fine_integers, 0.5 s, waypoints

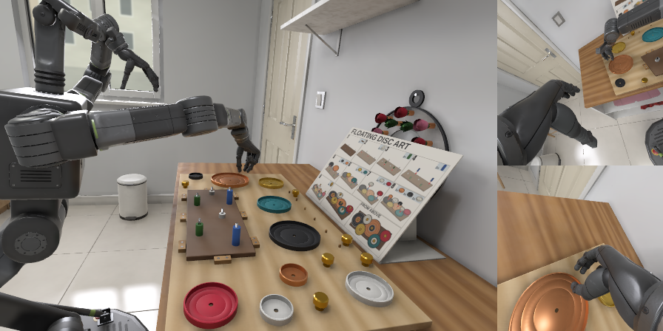R 645 54 54, -13 -5 -99, 93 34 -14, 24, tips 15 27 124, 24 66 125, 6 67 125, -10 40 66, -22 39 60. L 281 250 348, 0 -1 -100, -100 0 0, 96, tips 15 12 123, 21 -106 124, 4 -106 125, -13 -107 122, -28 -104 102. Base. Camera 158 -883 372, 46 84 -27, 89 -46 7
64549,5414,5402,-17445,-25061,1756,2424,1504,2721,12431,2377,6622,12543,595,6667,12538,-989,4007,6571,-2160,3935,5954,28070,24999,34757,22196,-22199,74,9600,1508,1200,12309,2109,-10567,12423,398,-10621,12530,-1253,-10690,12154,-2814,-10439,10221,0,0,0

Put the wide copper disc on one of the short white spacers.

64690,5455,3186,-17461,-25066,1759,1906,1517,2955,12404,2324,6343,12505,594,6396,12452,-988,4007,6655,-2137,3917,5903,28114,24987,34741,22192,-22195,72,9600,1508,1199,12309,2109,-10565,12424,398,-10619,12530,-1253,-10689,12154,-2814,-10439,10221,3,2,2
